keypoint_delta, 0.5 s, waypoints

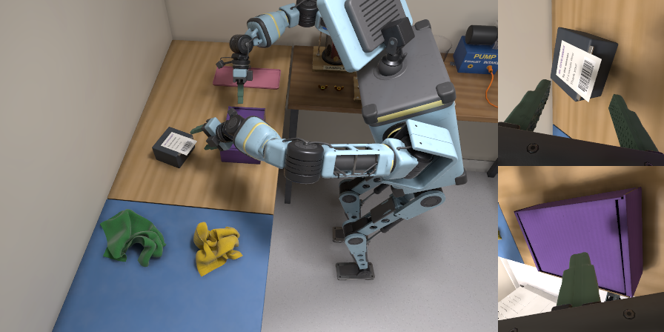R -69 1069 1148, -5 83 -56, 6 56 82, 0. L -208 1069 952, -71 61 35, 55 79 -27, 68. Base. Camera 1207, -3 79 61, 100 3 0

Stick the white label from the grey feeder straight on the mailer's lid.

R499500500501498496501503504 L451540513501499502502499503
